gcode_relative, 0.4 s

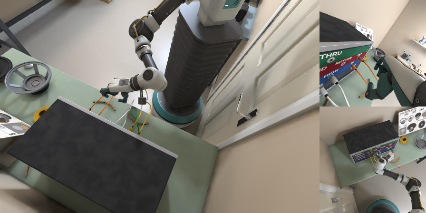R 309 -650 1002, -2 -36 -93, -40 -85 33, 27, tips 16 18 106, 16 76 107, 7 44 74, -10 40 66, -21 39 60. Base. Camera 685 -635 1632, -40 25 -88, 32 94 12

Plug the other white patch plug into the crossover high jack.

M2
